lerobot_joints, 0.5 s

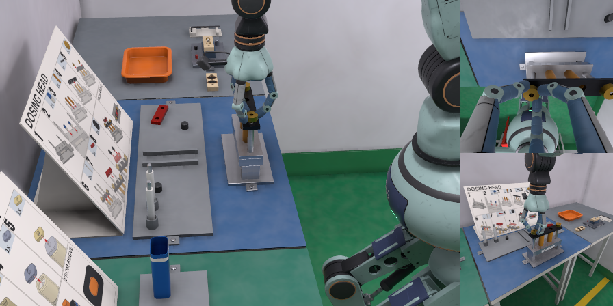R joints 1 3 116 1 51 116, 376 -5 155, -1 1 -100, -46 -89 0, 20, tips 0 -21 146, 9 6 141, -19 12 146. Torso joints 202. Camera 457 1102 811, -3 -82 -56, -100 3 1
{"j1.pos": 1.0, "j2.pos": 2.7, "j3.pos": 115.8, "j4.pos": 0.7, "j5.pos": 51.4, "j6.pos": 116.3, "grip.pos": 14, "thumb_x.pos": 0.0, "thumb_y.pos": -20.8, "thumb_z.pos": 146.4, "index_x.pos": 8.7, "index_y.pos": 6.2, "index_z.pos": 141.2, "middle_x.pos": -18.9, "middle_y.pos": 11.8, "middle_z.pos": 146.4, "t1.pos": 201.7}

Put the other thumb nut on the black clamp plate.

{"j1.pos": 1.5, "j2.pos": 1.2, "j3.pos": 118.0, "j4.pos": 1.2, "j5.pos": 50.2, "j6.pos": 167.8, "grip.pos": 4, "thumb_x.pos": 0.0, "thumb_y.pos": -17.9, "thumb_z.pos": 145.4, "index_x.pos": 8.3, "index_y.pos": 6.5, "index_z.pos": 141.4, "middle_x.pos": -16.8, "middle_y.pos": 7.7, "middle_z.pos": 145.3, "t1.pos": 201.7}
